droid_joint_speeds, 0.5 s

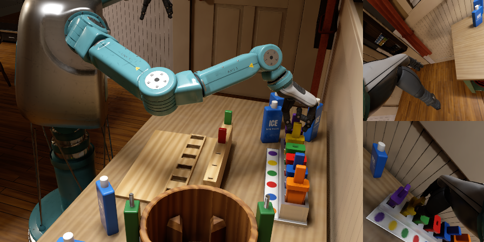R joints 67 61 -37 76 46 -73 36, 624 -545 142, 3 -1 -100, 86 -52 3, 14, tips 15 26 124, 15 66 125, 7 44 63. L joints 107 45 -52 141 84 -115 87, 398 173 304, 0 0 -100, -100 0 0, 96, tips 15 12 123, 21 -106 124, 4 -106 125. Torso joints 193. Base. Camera 67 -1277 628, 26 84 -48, 96 -29 0

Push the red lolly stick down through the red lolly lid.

[0.11, 0.15, 0.10, 0.30, 0.12, -0.34, 0.03, 0.80, 0.000, 0.002, 0.000, 0.000, 0.002, 0.000, -0.002, -0.004, 0.016, 0.00, 0.00, 0.00, 0.00, 0.00, 0.00, 0.00, 0.00, 0.000, 0.000, 0.000, 0.000, 0.000, 0.000, 0.000, 0.000, 0.000, 0.000, 0.000, 0.000, 0.000]
